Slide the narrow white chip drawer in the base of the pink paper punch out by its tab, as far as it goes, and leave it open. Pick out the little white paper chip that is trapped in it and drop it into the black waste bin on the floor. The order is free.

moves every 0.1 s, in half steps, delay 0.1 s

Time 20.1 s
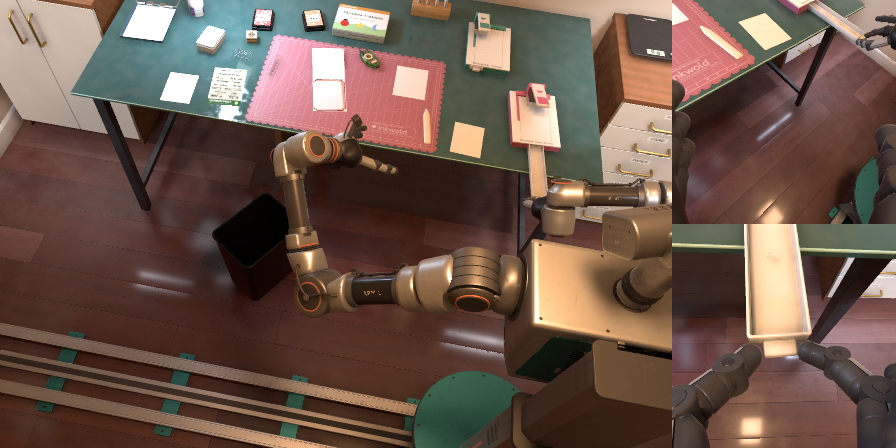C558 R668838486519568571598487485026t500474645i523582644m500518647r477582644e735768438 L539783482574553542555489417126t500576645i523426647m500426647r477426647e507801391

Rt500501500
Rt500501500i500510494m500505500r500510494
Ri500512492r500515490
Ri500512492r500515490
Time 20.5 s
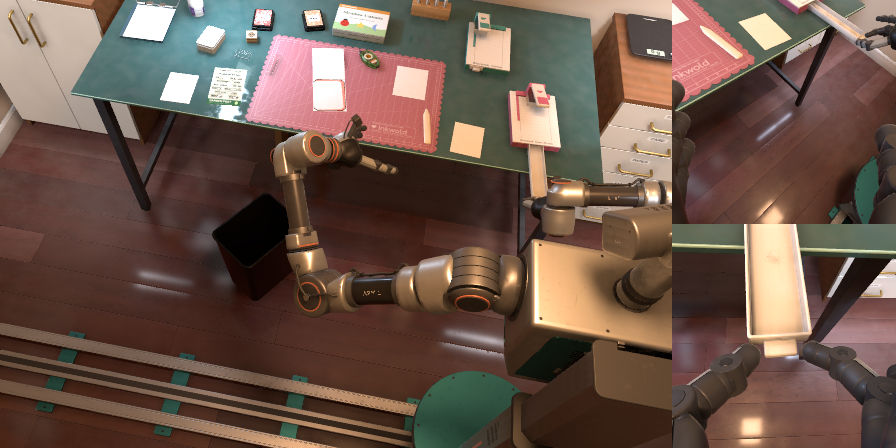C558 R668838486519568571598487485030t500474645i523589640m500522646r477589640e735768438 L539783482574553542555489417126t500576645i523426647m500426647r477426647e507801391

Ri500510492r500510492
Ri500510492r500508493
hold
hold
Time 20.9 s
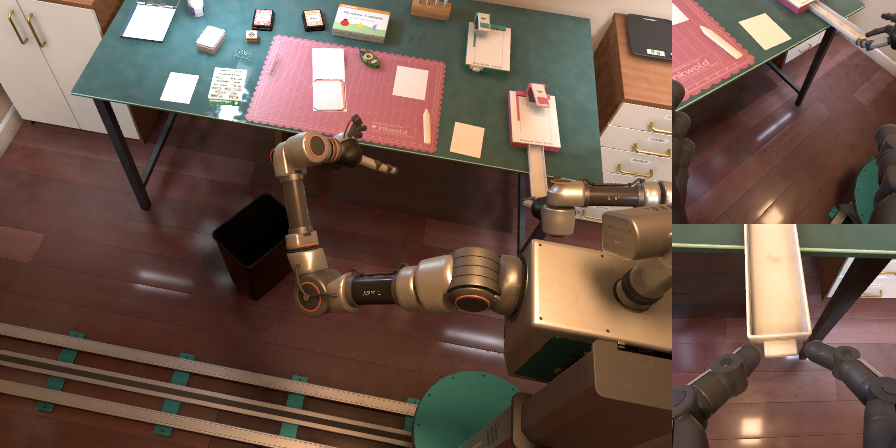C558 R668838486519568571598487485031t500475645i523600631m500523646r477600631e735768438 L539783482574553542555489417126t500576645i523426647m500426647r477426647e507801391

R500486500r500502498
R500472500i500501499
R501458507
R502450517r500501500
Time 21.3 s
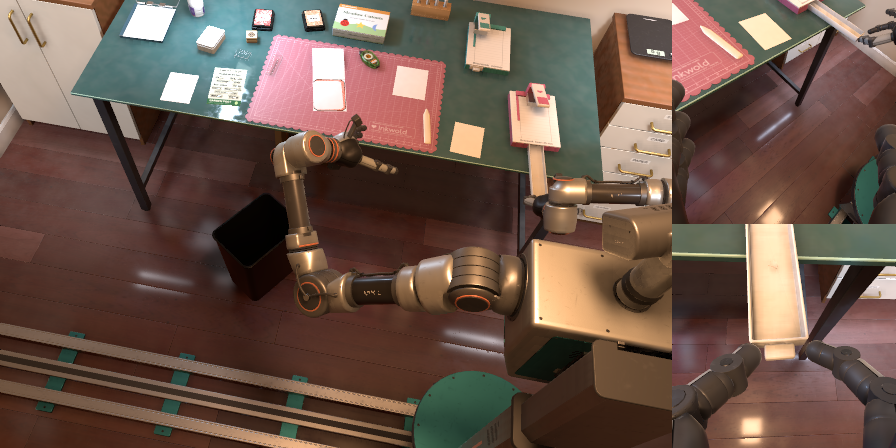C558 R668832486519568571598487485031t500475645i523602629m500523646r477602629e736764439 L539783482574553542555489417126t500576645i523426647m500426647r477426647e507801391

R503454527
R504462534
R502478522
R501492507
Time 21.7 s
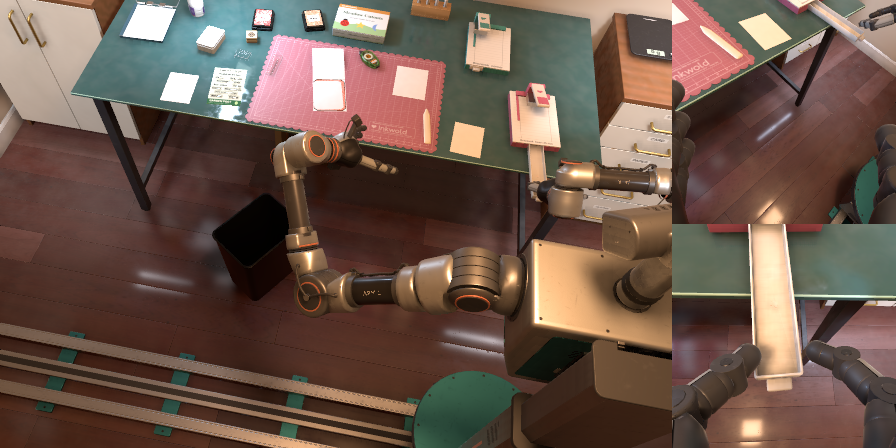C558 R669824492519568571598487485031t500475645i523602629m500523646r477603629e737759439 L539783482574553542555489417126t500576645i523426647m500426647r477426647e507801391

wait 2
Rt500497501m500503501
Rt500485504m500515504
Rt500471505m500533504
Rt500459501m500540501
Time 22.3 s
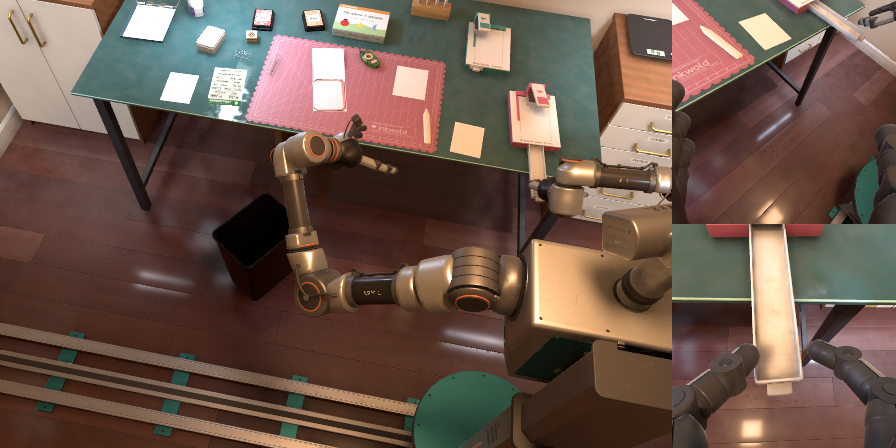C558 R669824492519568571598487485046t500468647i523602629m500531649r477603629e737759439 L539783482574553542555489417126t500576645i523426647m500426647r477426647e507801391

Rt500462497m500537496
Rt500475496
Rt500484496m500511497
Rt500492497
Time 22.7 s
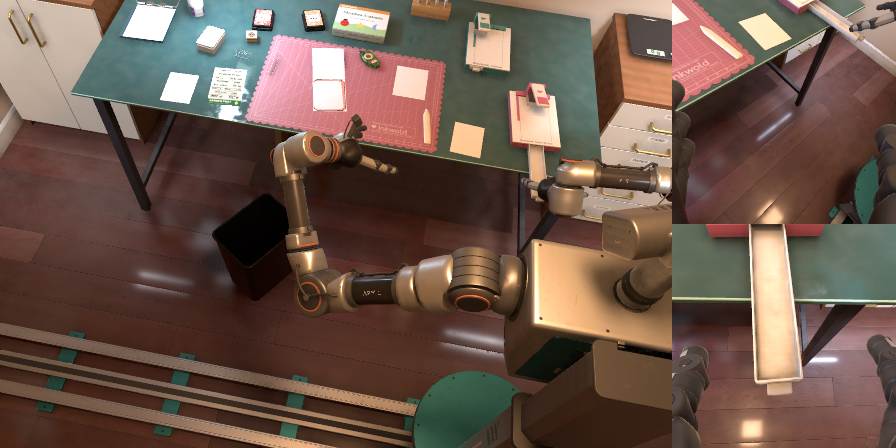C558 R669824492519568571598487485125t500429647i523602629m500572647r477603629e737759439 L539783482574553542555489417126t500576645i523426647m500426647r477426647e507801391

Rt500496498
R501498503498506503500t500505499m500494500
R500496509495518509500t500511499m500488500
R499494513492528514500t500511500m500489500
